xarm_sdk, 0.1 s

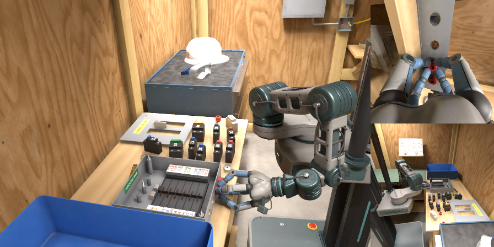R 369 298 37, 96 -11 -26, 10 -72 68, 19, tips 0 -18 156, 19 0 156, 0 19 156, -19 0 156. Base. Camera 331 1069 704, 17 -87 -47, -99 -16 -6
arm.set_servo_cartesian([369.4, 298.1, 37.4, 111.1, -42.9, 68.7])
arm.set_gripper_position(99)
arm.move_thumb(0.0, -18.4, 156.0)
arm.move_index(18.8, 0.0, 156.3)
arm.move_middle(0.0, 19.2, 156.2)
arm.move_ring(-18.7, 0.0, 156.1)
base.move(0.0, 0.0, 0.0)

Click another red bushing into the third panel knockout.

arm.set_servo_cartesian([377.5, 297.0, 37.3, 111.1, -42.9, 68.7])
arm.set_gripper_position(15)
arm.move_thumb(0.0, 5.9, 140.5)
arm.move_index(-18.7, 0.0, 127.6)
arm.move_middle(0.0, -18.4, 128.5)
arm.move_ring(18.8, 0.0, 128.4)
base.move(-0.1, 0.0, 0.0)
